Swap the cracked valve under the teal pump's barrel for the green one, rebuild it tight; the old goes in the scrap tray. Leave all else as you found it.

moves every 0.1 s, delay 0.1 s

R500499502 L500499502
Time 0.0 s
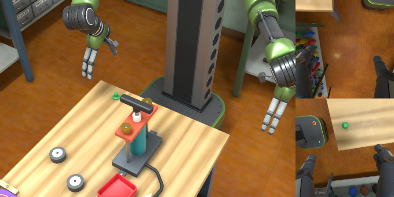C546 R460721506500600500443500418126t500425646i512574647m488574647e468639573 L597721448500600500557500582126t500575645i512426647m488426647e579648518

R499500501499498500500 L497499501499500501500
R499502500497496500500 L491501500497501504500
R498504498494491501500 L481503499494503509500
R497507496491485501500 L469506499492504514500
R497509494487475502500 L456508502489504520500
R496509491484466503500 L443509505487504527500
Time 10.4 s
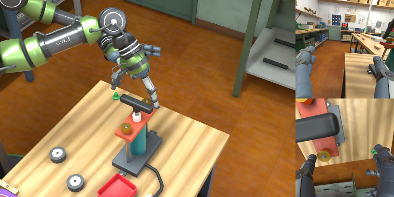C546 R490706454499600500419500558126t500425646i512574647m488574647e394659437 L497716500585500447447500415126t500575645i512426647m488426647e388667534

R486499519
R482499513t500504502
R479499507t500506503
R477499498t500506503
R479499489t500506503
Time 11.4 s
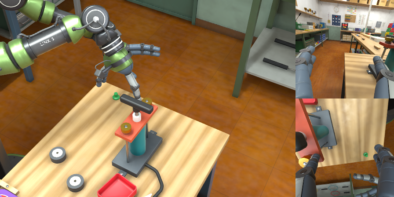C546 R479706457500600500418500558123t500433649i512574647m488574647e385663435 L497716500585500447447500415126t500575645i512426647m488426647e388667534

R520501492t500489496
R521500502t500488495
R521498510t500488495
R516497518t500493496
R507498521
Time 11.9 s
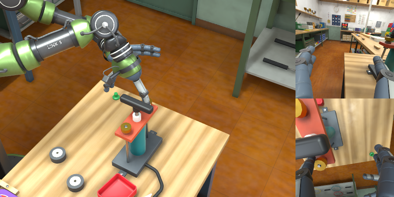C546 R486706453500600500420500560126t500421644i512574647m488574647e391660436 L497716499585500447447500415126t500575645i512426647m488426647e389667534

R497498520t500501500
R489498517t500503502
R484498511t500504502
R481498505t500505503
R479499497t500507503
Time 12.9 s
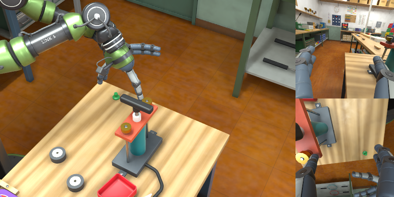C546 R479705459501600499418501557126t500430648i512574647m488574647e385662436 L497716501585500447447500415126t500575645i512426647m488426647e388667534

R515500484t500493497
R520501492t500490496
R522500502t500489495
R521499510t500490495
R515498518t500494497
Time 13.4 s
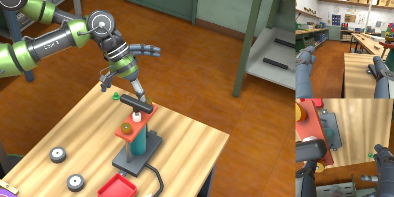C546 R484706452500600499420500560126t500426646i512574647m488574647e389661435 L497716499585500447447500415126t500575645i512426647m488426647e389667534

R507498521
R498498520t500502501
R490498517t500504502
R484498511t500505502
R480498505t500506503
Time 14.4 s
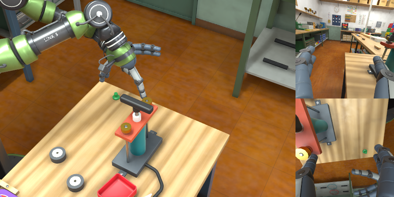C546 R480705461501600500417501556126t500429647i512574647m488574647e386662437 L497716501585500447447500415126t500575645i512426647m488426647e388667534

R508501478t500496498
R515501485t500492497
R520501492t500489496
R522499501t500489496
R521498510t500489495
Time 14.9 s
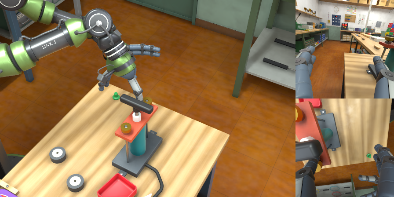C546 R482706452499600499419500559126t500431648i512574647m488574647e387662435 L497716500585500447447500415126t500575645i512426647m488426647e389667534

R516498518t500494497
R507498521
R498498520t500502501
R490498517t500503502
R484498510t500504502
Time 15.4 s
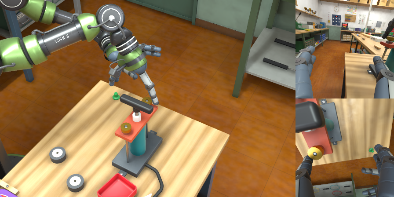C546 R488706459500600500419500558126t500419643i512574647m488574647e393659438 L498716500585500447447500415126t500575645i512426647m488426647e388667534

R480498504t500505503
R479499497t500506503
R480500489t500507503
R483501481t500505502
R488502475t500503501
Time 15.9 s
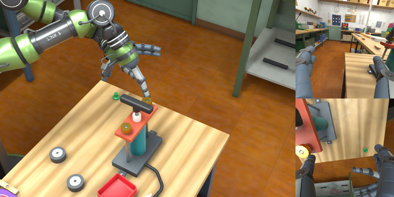C546 R482704463501600500417501556126t500424646i512574647m488574647e388661438 L497716501585500447447500415126t500575645i512426647m488426647e388667534

R499501475
R508500478t500497498
R515501484t500493497
R520501492t500490496
R522500501t500489496
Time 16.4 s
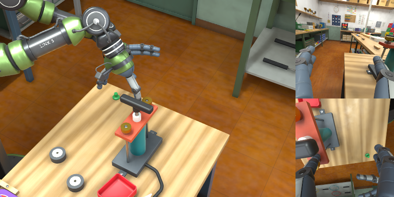C546 R480705453500600500419500558124t500433648i512574647m488574647e386662435 L497716500585500447447500415126t500575645i512426647m488426647e389667534

R521499509t500489496
R515498511
hold
Rt500502501
Rt500503501
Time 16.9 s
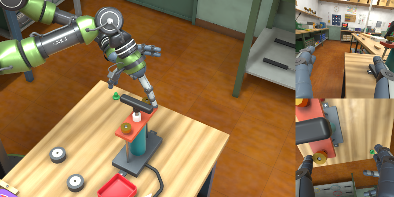C546 R488705455500600500419500559126t500419643i512574647m488574647e392660437 L498716500585500447447500415126t500575645i512426647m488426647e388667534

Rt500504502
R498500499t500505502
R500500506t500506503
R500499513t500506503
R496499518t500507503
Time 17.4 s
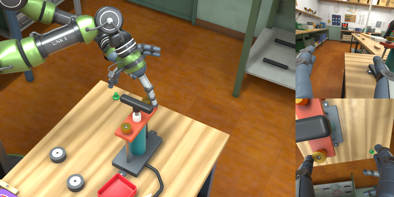C546 R488705455500600500419500558126t500421643i512574647m488574647e393660437 L497716500585500447447500415126t500575645i512426647m488426647e388667534

R489499518t500507503
R483499513t500508503
R479499506t500508503
R478500497
R480499489
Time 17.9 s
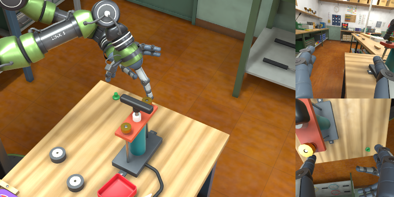C546 R485705462500600500418500557126t500426646i512574647m488574647e391660439 L497716500585500447447500415126t500575645i512426647m488426647e388667534

R484500482
R491501478t500499500
R500501479t500498499
R508500482t500495498
R514501486t500491497
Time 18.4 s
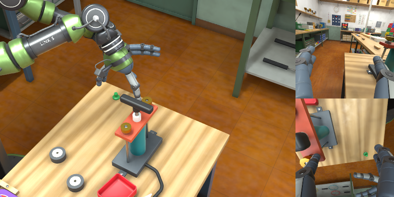C546 R479705456500600500418500558123t500434649i512574647m488574647e385662435 L497716500585500447447500415126t500575645i512426647m488426647e388667534

R519501492t500488496
R522501501t500487496
R522499510t500488495
R516498518t500493497
R507499522
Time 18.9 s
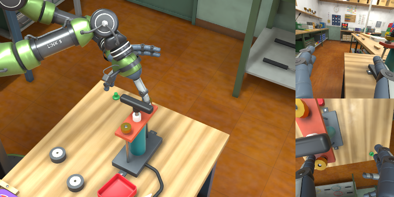C546 R486705453500600500420500560126t500421644i512574647m488574647e391660436 L497716499585500447447500415126t500575645i512426647m488426647e389667534

R497498521t500501500
R489498518t500503501
R483498511t500504501
R480499504t500505502
R480500497t500506503
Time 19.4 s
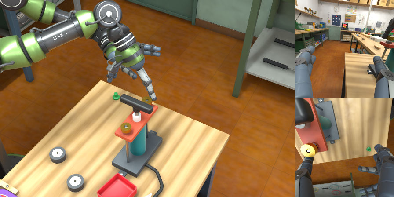C546 R486705462500600500419500558126t500419643i512574647m488574647e392660439 L497716500585500447447500415126t500575645i512426647m488426647e388667534

R480499489t500507503
R484500482
R489502476
R500501477
R508501480t500496499
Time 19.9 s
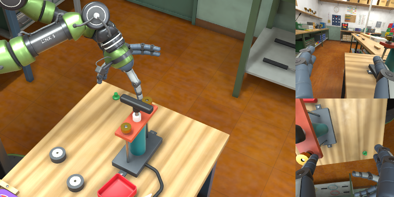C546 R479705458500600500418501557126t500430647i512574647m488574647e385662436 L497716500585500447447500415126t500575645i512426647m488426647e388667534

R516501486t500493498
R520500491t500492498
R519499492t500493498
R517499490t500496498
R522498487
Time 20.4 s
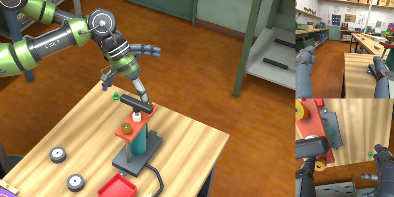C546 R485705452500600500419500559126t500423645i512574647m488574647e389661435 L497716500585500447447500415126t500575645i512426647m488426647e389667534

R531497486t500502500
R533497488
R529497491t500502501
R517498494
hold
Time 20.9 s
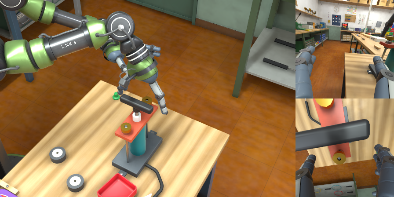C546 R497705447500600500419500558126t500424645i512574647m488574647e399657435 L497716500585500447447500415126t500575645i512426647m488426647e388667534

Rt500501500
hold
hold
Rt500504500i500496500m500496500
Rt500512500i500488500m500488500
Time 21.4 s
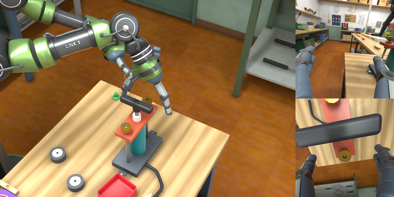C546 R499704446500600500419500558126t500425645i512574647m488574647e401656435 L497716500585500447447500415126t500575645i512426647m488426647e388667534

Rt500512500
Rt500511500i500489500m500489500
Rt500511500i500490500m500490500
Rt500512500i500489500m500489500
Rt500511500i500489500m500489500
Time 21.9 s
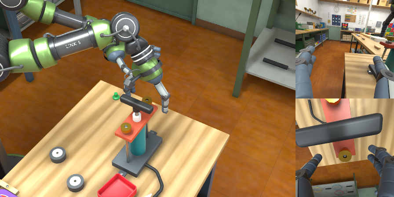C546 R499704446500600500419500558102t500440646i512559647m488559647e401656435 L497716500585500447447500415126t500575645i512426647m488426647e388667534

Rt500511500i500489500m500489500
Rt500511500i500489500m500489500
Rt500511500i500489500m500489500
Rt500512500i500489500m500489500
Rt500512500i500488500m500488500
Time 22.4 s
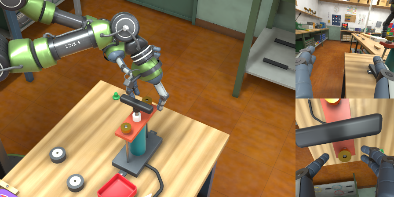C546 R499704446500600500419500558068t500457646i512543647m488543647e401656435 L497716500585500447447500415126t500575645i512426647m488426647e388667534

Rt500512500i500488500m500488500
Rt500512500i500487500m500487500
Rt500513500i500487500m500487500
Rt500512500i500487500m500487500
Rt500504499i500497499m500497499
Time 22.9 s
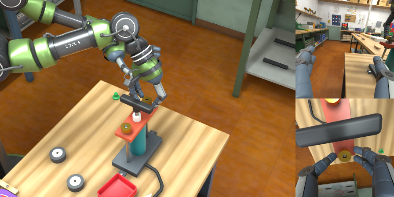C546 R499704446500600500419500558034t500475646i512525647m488525647e401656435 L497716500585500447447500415126t500575645i512426647m488426647e388667534

Rt500508497i500494498m500494498
Rt500513494i500492496m500492496
Rt500515494i500489496m500489496
Rm500491497
Rt500515495i500489497m500490497
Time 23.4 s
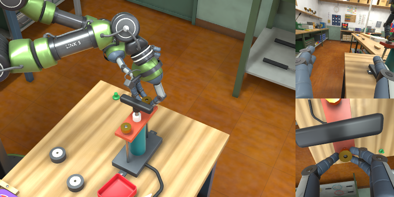C546 R499704446500600500419500558021t500481644i512519646m488518646e401656435 L497716500585500447447500415126t500575645i512426647m488426647e388667534

hold
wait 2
R498498501
hold
R498496501
R498494501
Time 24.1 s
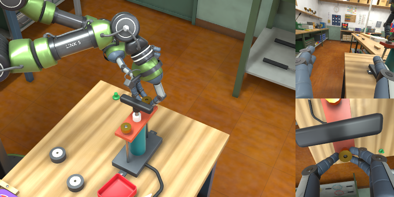C546 R499704446500600500419500558020t500481645i512519646m488518646e401656435 L497716500585500447447500415126t500575645i512426647m488426647e388667534

R498490501
R498485501
R494481503
R487480507
R472486515t500511496i500490497m500492498
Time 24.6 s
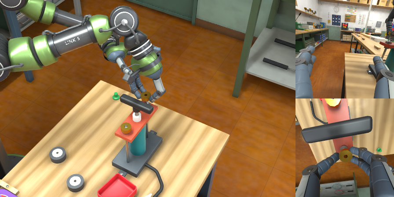C546 R498699447500600500419500558020t500481645i512519646m488518646e401656436 L497716500585500447447500415126t500575645i512426647m488426647e388667534

R458496522t500510497i500491497m500493498
R448516526t500511496i500490496m500491497
R447534526t500513495i500489496m500490496
R454553522t500514495i500488496m500489496
R464564518
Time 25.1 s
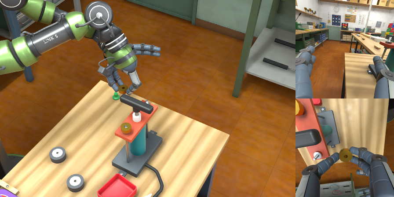C546 R480704457500600500419501558020t500481645i512519646m488518646e388662436 L497716500585500447447500415126t500575645i512426647m488426647e388667534

R475572512t500511496i500490497m500492497
R482573508t500510497i500491497m500493498
R489567504t500511496i500490496m500492497
R493558502t500513495i500489496m500490497
R496544500t500514495i500488496
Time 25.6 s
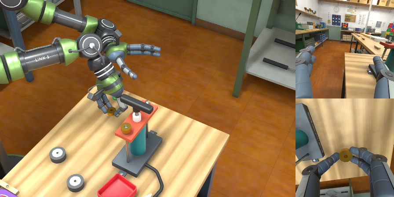C546 R471734462500600499419500558021t500481645i512519646m488518646e379664435 L497716500585500447447500415126t500575645i512426647m488426647e388667534

R498533500
R499524499m500489496
R499518499
R498511499
hold
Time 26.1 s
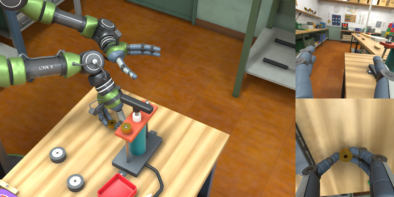C546 R470748462500600500419500558020t500481645i512519646m488518646e382663436 L497716500585500447447500415126t500575645i512426647m488426647e388667534

R499500500t500511496i500490497m500491497
Rt500509497i500492497m500493498
hold
hold
hold
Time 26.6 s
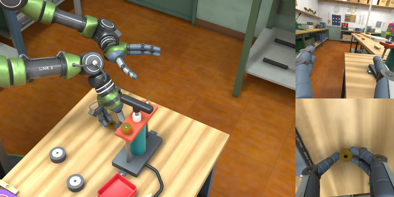C546 R470749462500600500419500558021t500481645i512519646m488519646e382663437 L497716500585500447447500415126t500575645i512426647m488426647e388667534

R500499500
hold
hold
R500499499
hold
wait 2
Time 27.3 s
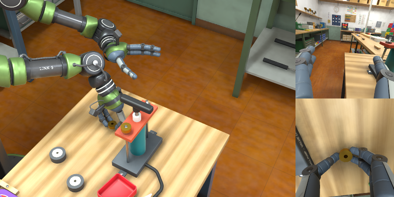C546 R471749462500600500419500558021t500481645i512519646m488519646e383663437 L497716500585500447447500415126t500575645i512426647m488426647e388667534

Rt500504499i500496499m500496499
R499498500t500499500i500499500m500499500
R499497500t500499500i500502500m500502500
R499496500t500498500i500503500m500503500
R498491500t500497500i500504500m500504500
R497485499t500492500i500508500m500508500
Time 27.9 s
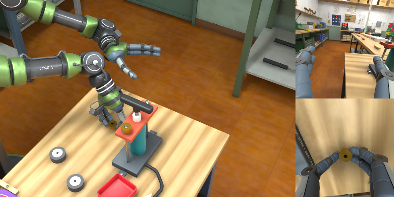C546 R471748462500600500419500558025t500479645i512521646m488520646e383663437 L497716500585500447447500415126t500575645i512426647m488426647e388667534

R491473496t500483500i500516500m500516500
R483462492t500477500i500523500m500523500
R475449486t500473500i500527500m500527500
R470441481t500472500i500529500m500529500
R470436476t500471500i500526500m500529500
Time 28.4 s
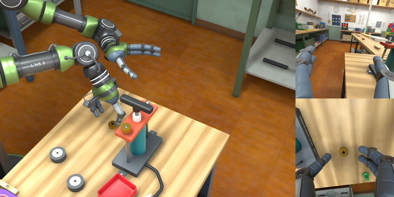C546 R466735460500600500419500558069t500456646i512543647m488542647e375665433 L497716500585500447447500415126t500575645i512426647m488426647e388667534

R474435472t500480500i500522499
R483436467t500486499m500514499
R495439462
R513448458t500497500i500502500
R529460457
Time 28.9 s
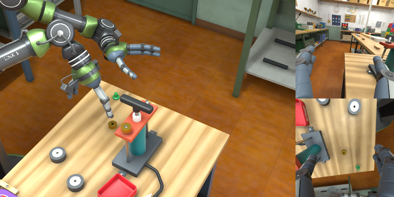C546 R457708447501600500419500558126t500426645i512574646m488573646e363667427 L497716500585500447447500415126t500575645i512426647m488426647e389667534

R541476460
R543488467
R535496476
R523499485
R511499492
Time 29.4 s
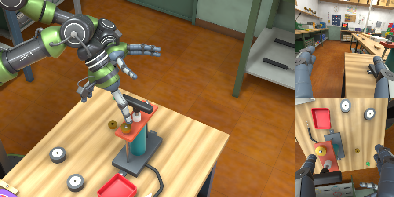C546 R473697431499600500419499558126t500425646i512574646m488574646e377665428 L497716500585500447447500415126t500575645i512426647m488426647e389667534

hold
hold
hold
hold
R500505500
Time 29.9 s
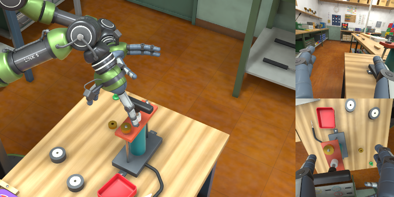C546 R476697429500600500419500558126t500425646i512574646m488574646e379665428 L497716500585500447447500415126t500575645i512426647m488426647e388667534

R499511500
R499518500
R498521500
R498519500
R498514500
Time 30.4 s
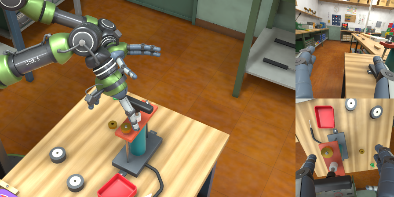C546 R476702429500600500419500558126t500425646i512574646m488574646e378665427 L497716500585500447447500415126t500575645i512426647m488426647e388667534

R495507502
R491502506
R492500511
R495499516
R494499518
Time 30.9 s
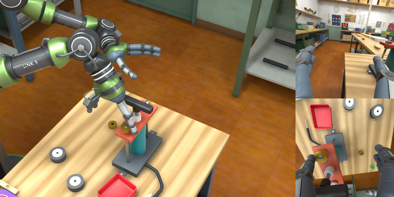C546 R474706431500600500419500558126t500423645i512574646m488574646e376666427 L497716500585500447447500415126t500575645i512426647m488426647e388667534

R490499518t500505502
R484499514
R479499508t500507503
R477499499t500507503
R479499490
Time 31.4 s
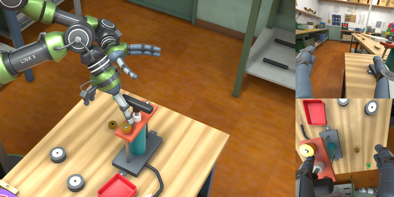C546 R471706438500600500418501558126t500423644i512574646m488574646e373666428 L497716500585500447447500415126t500575645i512426647m488426647e388667534

R484500482t500504501
R490501477
R500501477t500498499
R508501480t500495498
R515501486t500491497
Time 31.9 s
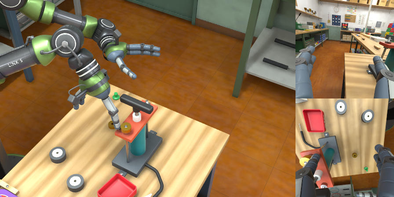C546 R465705432500600500418500558123t500434648i512574646m488574646e367667426 L497716500585500447447500415126t500575645i512426647m488426647e388667534

R520501493t500488496
R522500502t500488496
R521499510t500488495
R516498518t500493497
R507498521t500499499
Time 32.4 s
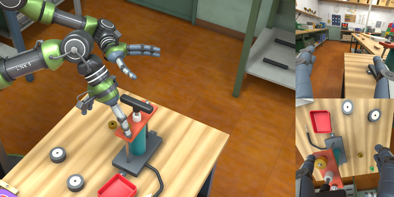C546 R472706429500600500420500560126t500421644i512574646m488574646e374666427 L497716499585500447447500415126t500575645i512426647m488426647e389667534

R497498521t500501500
R490498517t500504502
R484498511t500505502
R481499505t500506503
R479500497t500507503
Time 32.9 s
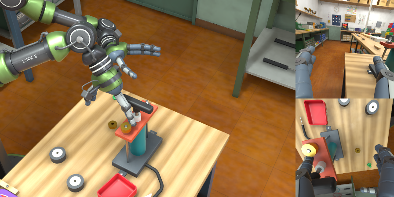C546 R472705437500600500419500558126t500420643i512574646m488574646e374666428 L497716500585500447447500415126t500575645i512426647m488426647e388667534

R479500490t500507503
R483500482t500505502
R488501476
R499501476t500498500
R508501479t500496499
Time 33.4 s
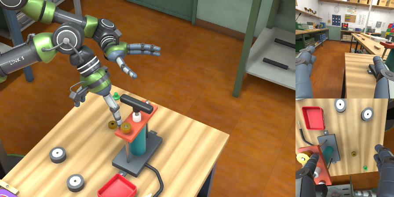C546 R465705435500600500418501557126t500431647i512574646m488574646e367667427 L497716500585500447447500415126t500575645i512426647m488426647e388667534

R516501485t500492498
R521501492t500489496
R522500502t500489496
R521499510t500490495
R516498518t500495497
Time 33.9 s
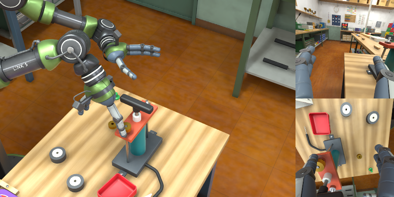C546 R469706428500600500420500560126t500425646i512574646m488574646e372666426 L497716499585500447447500415126t500575645i512426647m488426647e389667534

R507498521
R497498521t500502500
R490498517t500503501
R484498511t500504502
R481499505t500504502
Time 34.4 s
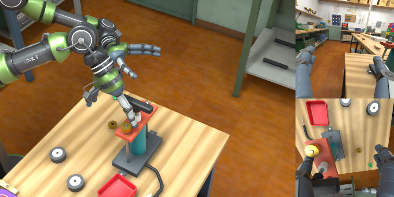C546 R473705436500600499419500558126t500420643i512574646m488574646e375666428 L497716500585500447447500415126t500575645i512426647m488426647e388667534

R479500497t500505503
R480500490t500506503
R483500482t500505502
R488501475t500503501
R498502474t500499500
